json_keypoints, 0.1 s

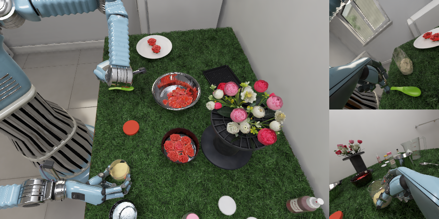R 554 86 34, -17 85 -50, 98 20 0, 58, tips 16 53 128, 26 129 127, 6 127 128, -10 65 58, -22 63 51. L 264 348 92, -4 3 -100, 97 -23 -5, 28, tips 16 -67 126, 25 -111 127, 7 -111 127, -10 -63 72, -21 -61 63. Camera 793 73 701, -35 41 -84, 77 63 -2
{"right": {"points": [574.4, -15.6, 93.8, 515.4, 78.5, 33.9, 592.2, 94.1, 34.0], "thumb": [16.5, 53.2, 128.5], "index": [26.1, 129.0, 127.4], "middle": [6.4, 127.1, 127.7], "ring": [-10.1, 64.9, 57.7], "little": [-22.2, 62.7, 51.0]}, "left": {"points": [269.7, 344.5, 212.3, 287.5, 342.5, 91.3, 241.3, 353.3, 93.7], "thumb": [16.3, -66.8, 126.5], "index": [25.3, -110.9, 127.2], "middle": [6.6, -110.8, 126.9], "ring": [-9.5, -63.0, 71.9], "little": [-20.7, -60.6, 62.7]}}

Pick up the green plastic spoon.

{"right": {"points": [574.5, -15.9, 93.7, 522.9, 79.8, 33.9, 584.8, 92.3, 33.9], "thumb": [17.1, 65.7, 127.9], "index": [25.4, 117.2, 127.4], "middle": [6.7, 117.5, 126.5], "ring": [-10.4, 65.4, 57.6], "little": [-21.2, 62.3, 51.2]}, "left": {"points": [258.4, 347.9, 208.0, 274.2, 343.0, 86.8, 230.1, 361.0, 89.7], "thumb": [16.4, -67.5, 125.7], "index": [25.3, -111.1, 127.3], "middle": [6.6, -111.0, 126.9], "ring": [-9.6, -62.9, 71.8], "little": [-19.6, -60.8, 62.5]}}
